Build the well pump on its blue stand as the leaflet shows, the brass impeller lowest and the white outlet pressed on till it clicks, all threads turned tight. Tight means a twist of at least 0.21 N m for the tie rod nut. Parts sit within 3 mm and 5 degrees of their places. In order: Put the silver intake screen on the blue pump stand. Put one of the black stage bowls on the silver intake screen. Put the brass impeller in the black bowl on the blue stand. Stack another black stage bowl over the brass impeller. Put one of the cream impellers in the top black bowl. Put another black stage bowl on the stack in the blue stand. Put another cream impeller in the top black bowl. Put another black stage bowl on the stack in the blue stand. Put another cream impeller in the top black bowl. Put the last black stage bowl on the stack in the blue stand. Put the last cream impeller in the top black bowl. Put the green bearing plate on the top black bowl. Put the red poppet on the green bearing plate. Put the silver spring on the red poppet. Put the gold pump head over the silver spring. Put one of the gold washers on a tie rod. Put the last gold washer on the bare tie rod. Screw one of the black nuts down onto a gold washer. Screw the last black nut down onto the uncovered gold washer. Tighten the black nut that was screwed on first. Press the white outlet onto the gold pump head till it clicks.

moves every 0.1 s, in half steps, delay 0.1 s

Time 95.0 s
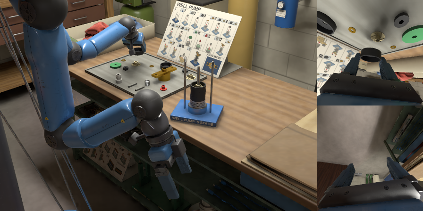C529 R513667449534593487535500594094e430651487 L473674706515574566402501522057e409642609

L523476399501504499500
L524476397501506499500
L524476397
L524476397500504500500
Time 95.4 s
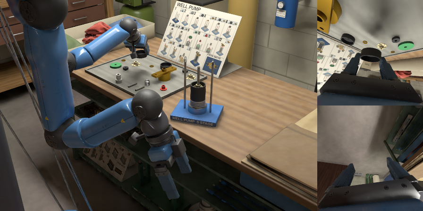C529 R513667449534593487535500594094e430651487 L478669684518573566403501526057e405646598

L526474399500506500500
L528474399501506499500
L527476397501504499500
L527476397500504500500
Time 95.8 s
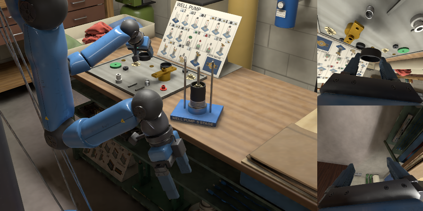C529 R513667449534593487535500594094e430651487 L483664664521573566404502529057e403648592

L527476397499506499500
L528476399
L528476399501504499500
L527474397501506499500
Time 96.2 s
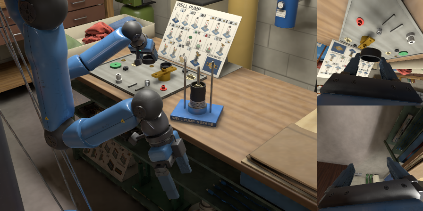C529 R513667449534593487535500594094e430651487 L488658642524572565405503532057e403648587

L524474397500506500500
L524476397500504500500
L527476397500504500500
L528476399500504500500
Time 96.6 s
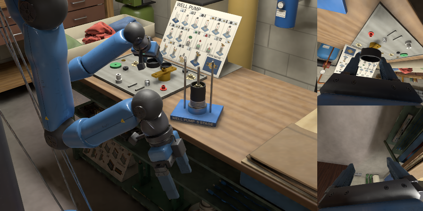C529 R513667449534593487535500594094e430651487 L494653619527572565407503535057e407647581

L530476400499504499500
L538474403
L549472409500502500500
L562470420500500503500
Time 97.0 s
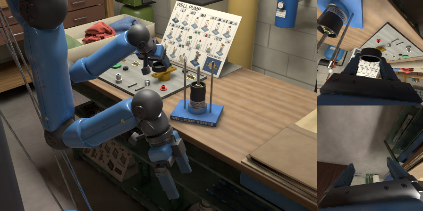C529 R513667449534593487535500594094e430651487 L501647597529571564407504538057e415644574

L576470431497498503500
L585470447497498503500
L592472463497498503500
L588476480496496504500
